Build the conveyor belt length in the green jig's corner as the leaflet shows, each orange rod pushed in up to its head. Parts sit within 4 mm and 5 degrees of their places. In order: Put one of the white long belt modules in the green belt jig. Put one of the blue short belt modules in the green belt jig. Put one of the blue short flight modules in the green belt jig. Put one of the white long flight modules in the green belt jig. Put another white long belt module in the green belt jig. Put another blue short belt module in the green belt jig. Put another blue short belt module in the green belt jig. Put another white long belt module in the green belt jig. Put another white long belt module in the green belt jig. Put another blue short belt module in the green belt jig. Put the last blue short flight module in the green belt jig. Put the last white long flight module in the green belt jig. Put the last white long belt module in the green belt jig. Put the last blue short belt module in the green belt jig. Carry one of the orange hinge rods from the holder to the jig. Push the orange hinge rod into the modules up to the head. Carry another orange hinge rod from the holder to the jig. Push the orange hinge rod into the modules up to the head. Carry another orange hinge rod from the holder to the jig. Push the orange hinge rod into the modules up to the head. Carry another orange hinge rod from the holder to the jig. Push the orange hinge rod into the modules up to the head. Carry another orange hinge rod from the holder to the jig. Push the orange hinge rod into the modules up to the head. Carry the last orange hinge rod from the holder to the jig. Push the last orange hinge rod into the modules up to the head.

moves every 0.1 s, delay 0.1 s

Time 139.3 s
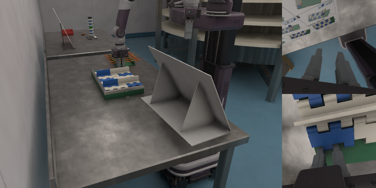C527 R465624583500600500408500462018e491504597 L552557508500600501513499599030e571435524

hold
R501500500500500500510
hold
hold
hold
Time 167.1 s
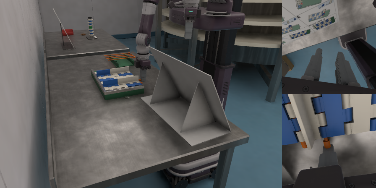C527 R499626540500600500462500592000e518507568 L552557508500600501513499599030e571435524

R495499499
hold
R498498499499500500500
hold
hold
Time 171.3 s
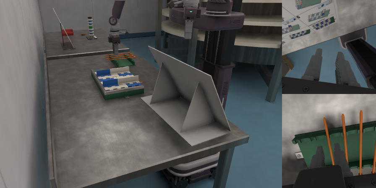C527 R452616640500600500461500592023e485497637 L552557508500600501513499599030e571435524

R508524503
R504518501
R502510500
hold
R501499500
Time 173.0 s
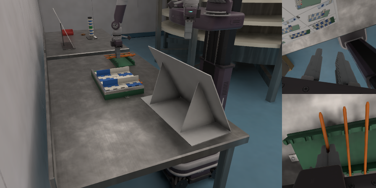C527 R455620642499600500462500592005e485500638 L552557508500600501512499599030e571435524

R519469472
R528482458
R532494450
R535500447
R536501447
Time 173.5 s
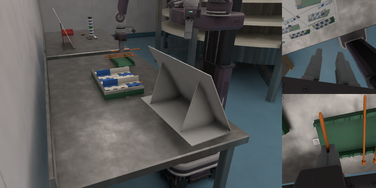C527 R465608626499600501462499593005e490485627 L552557508500600501512499599030e571435524

R536501448
R535501448
R535501448
R535500447
R535501447
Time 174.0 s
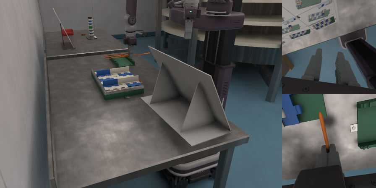C527 R482609599499600501462499593005e497484605 L552557508500600501512499599030e571435524

R535501447
R535501448
R532500451
R525500462
R517500475
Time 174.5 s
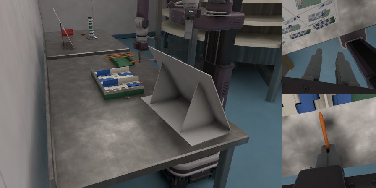C527 R498609574500600500462499593005e511484583 L552557508500600501512499599030e571435524

R509500488499499500500
hold
hold
hold
hold
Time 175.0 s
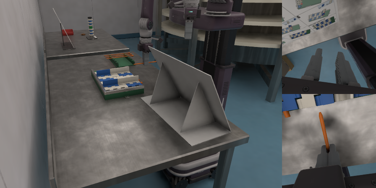C527 R504610565500600500461500592005e516485579 L552557508500600501513499599030e571435524

hold
R504508494
R507518487
R511527481500500500500
R512532478
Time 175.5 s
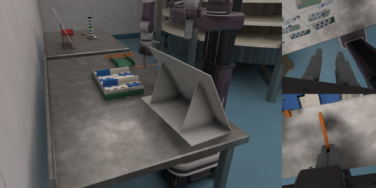C527 R506615561500600500461500592005e516489576 L552557508500600501512499599030e571435524

R508529482
R501521488
R495510494
R493503497
R491499498
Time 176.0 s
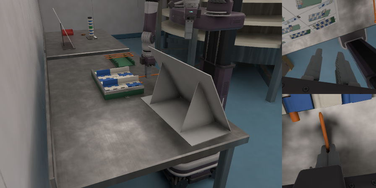C527 R507626554500600500461500592005e519502571 L552557508500600501513499599030e571435524

R492499497
R495499498
hold
hold
hold
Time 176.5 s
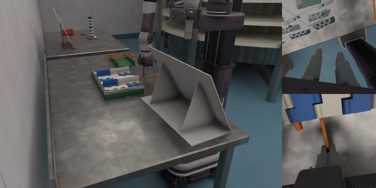C527 R504626552500600500461500592005e517502571 L552557508500600501513499599030e571435524

hold
hold
R500499502
hold
hold
hold
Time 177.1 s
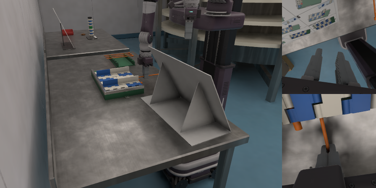C527 R504626553500600500461500592005e517502571 L552557508500600501512499599030e571435524

R496499499
R490499497
R487499496
R487499496
R488499496
R488499495
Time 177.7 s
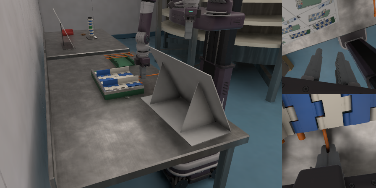C527 R499626551500600500461500592005e515504572 L552557508500600501512499599030e571435524

R487498495
R488499496
R493499498
R498499500500500500518
hold
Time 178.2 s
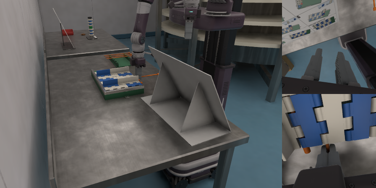C527 R493626548500600500461500592005e512506573 L552557508500600501513499599030e571435524

hold
hold
R502499502
R511499505
R523499510
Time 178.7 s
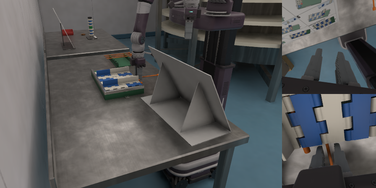C527 R494626549500600500461500592023e512506573 L552557508500600501512499599030e571435524

R542499518
R558499526
R567499529
R565499529500500500500
R550499523e530496490 Le499500500
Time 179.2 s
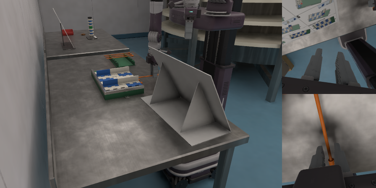C527 R520626559500600500461500592023e523500570 L552557508500600501512499599030e571435524

R532500515500500500477
R516500507
R506500504
hold
R499499501
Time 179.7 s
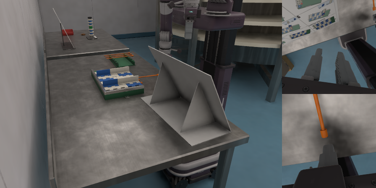C527 R532626565500600500461500592000e533499567 L552557508500600501513499599030e571435524

R493499498
R486500495
R484500494
R485500494
R486499495e489500498
